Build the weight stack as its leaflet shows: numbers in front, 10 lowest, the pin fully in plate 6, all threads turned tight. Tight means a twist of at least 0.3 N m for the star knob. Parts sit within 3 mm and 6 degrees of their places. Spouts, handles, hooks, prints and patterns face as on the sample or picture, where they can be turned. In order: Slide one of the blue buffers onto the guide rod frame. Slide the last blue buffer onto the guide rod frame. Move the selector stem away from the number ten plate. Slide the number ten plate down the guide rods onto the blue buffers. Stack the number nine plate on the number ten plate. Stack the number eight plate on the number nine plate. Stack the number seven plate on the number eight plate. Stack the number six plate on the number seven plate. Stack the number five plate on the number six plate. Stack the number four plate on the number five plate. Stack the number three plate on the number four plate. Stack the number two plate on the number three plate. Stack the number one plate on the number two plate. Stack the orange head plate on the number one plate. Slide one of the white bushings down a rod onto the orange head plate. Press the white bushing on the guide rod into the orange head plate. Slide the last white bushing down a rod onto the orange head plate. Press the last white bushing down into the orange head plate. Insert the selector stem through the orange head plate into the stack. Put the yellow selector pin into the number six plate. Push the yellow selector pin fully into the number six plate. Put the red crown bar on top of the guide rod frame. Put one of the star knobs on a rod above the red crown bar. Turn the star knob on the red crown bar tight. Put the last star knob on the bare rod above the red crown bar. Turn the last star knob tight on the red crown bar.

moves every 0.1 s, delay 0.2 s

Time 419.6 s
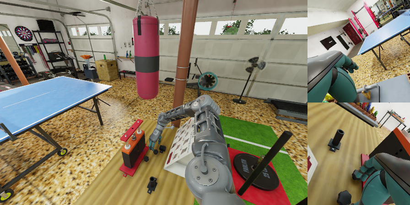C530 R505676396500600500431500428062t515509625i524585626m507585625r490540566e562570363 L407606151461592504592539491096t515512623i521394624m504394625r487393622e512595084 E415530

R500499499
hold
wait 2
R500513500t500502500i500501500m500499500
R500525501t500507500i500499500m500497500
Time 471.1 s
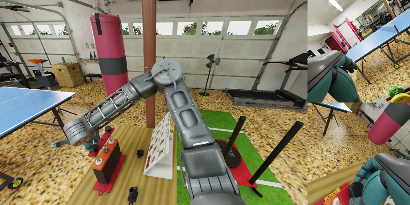C530 R425616346500600500470500595032t515522624i524568625m506569625r490541558e512528348 L407606151461592504592539491096t515512623i521394624m504394625r487393622e512595084 E415530

R500500501500520500500t507540484i497481493m499480491r500502499e485510501
R501500501500521500500t510540484e485511502
R502500501500521500500t512540484i497482494m498479491
R502500501500520500500
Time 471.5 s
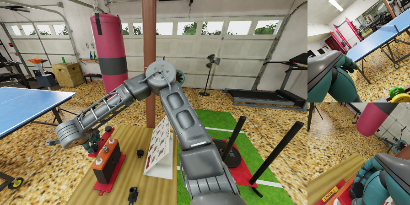C530 R425616346499600500492500600031t509522624i524567625m507570625r490542556e507530347 L407606151461592504592539491096t515512623i521394624m504394625r487393622e512595084 E415530

R502500500500516499500t515540484e489504496
R502500500499511499500
R502500500499509500500e496508503
R501500500500498500500t517540483e501499500
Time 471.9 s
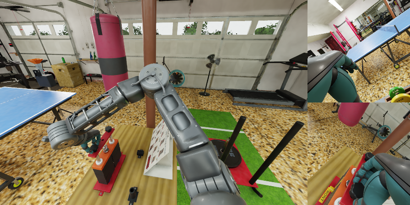C530 R425616346499600500517500599030t507523623i525566625m506570625r490543555e501533346 L407606151461592504592539491096t515512623i521394624m504394625r487393622e512595084 E415530

hold
hold
Rt516540483i496481493
R500500500500502500500
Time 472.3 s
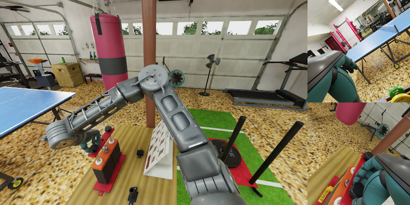C530 R425616346499600500518500598031t509522624i525566625m506570625r490543555e501533346 L407606151461592504592539491096t515512623i521394624m504394625r487393622e512595084 E415530

Rt512528492i497488496m500486495
Rt503507499i499497499m500496499
Rt500499500i500501500m500501500
Rt500497500i501503500m499503500
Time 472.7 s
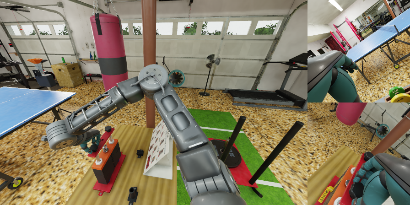C530 R425616346499600500517500598031t510522624i525567625m506570625r490543555e501533346 L407606151461592504592539491096t515512623i521394624m504394625r487393622e512595084 E415530

Rt502493500i500506500m500506500r500499501
Rt505492500i499510500m500509500r500498505
Rt505496500m501505500r500497506
Rt503500500i499504500m501501500r500498507
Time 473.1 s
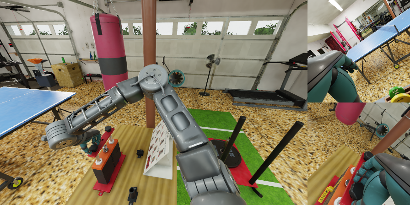C530 R425616346499600500518500598042t510517624i525572625m505575625r490543556e501533346 L407606151461592504592539491096t515512623i521394624m504394625r487393622e512595084 E415530

R500497500t502497500i499505500m500503500r500499505
R501488500m500503500r500500504
R504478497
R511471490t500499500
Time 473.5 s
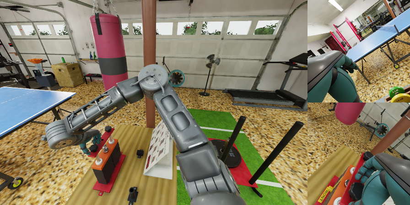C530 R425616346499600500518500598050t514514624i524579625m506579625r490540564e501533346 L407606151461592504592539491096t515512623i521394624m504394625r487393622e512595084 E415530

R521472482
R530480474
R535489470
R536493470
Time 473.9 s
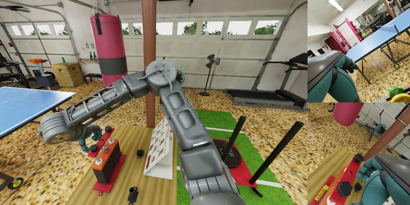C530 R429605342499600500518500598056t515511624i523582625m506582625r490540566e507529346 L407606151461592504592539491096t515512623i521394624m504394625r487393622e512595084 E415530

R533494473
R525496479
R517498485
R508499492
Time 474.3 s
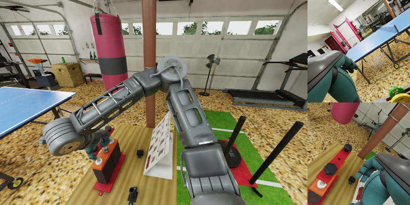C530 R445601329499600500518500598056t515511624i523582625m506582625r490540566e515526347 L407606151461592504592539491096t515512623i521394624m504394625r487393622e512595084 E415530

hold
R500500501
hold
hold
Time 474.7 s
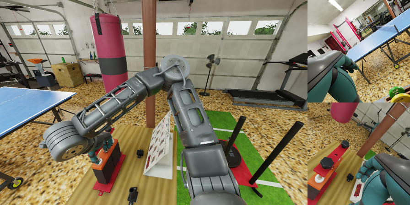C530 R448601326499600500518500598056t515511624i523582625m506582625r490540566e516525347 L407606151461592504592539491096t515512623i521394624m504394625r487393622e512595084 E415530

R500500500
hold
hold
hold
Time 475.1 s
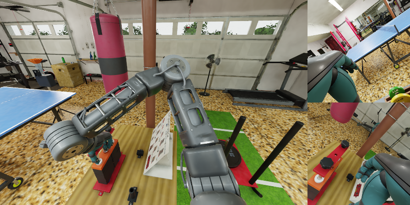C530 R448601326499600500518500598056t515511624i523582625m506582625r490540566e516526347 L407606151461592504592539491096t515512623i521394624m504394625r487393622e512595084 E415530

hold
hold
hold
hold
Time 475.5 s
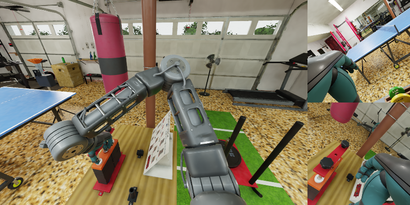C530 R448601326499600500518500598056t515511624i523582625m506582625r490540566e516526347 L407606151461592504592539491096t515512623i521394624m504394625r487393622e512595084 E415530

done
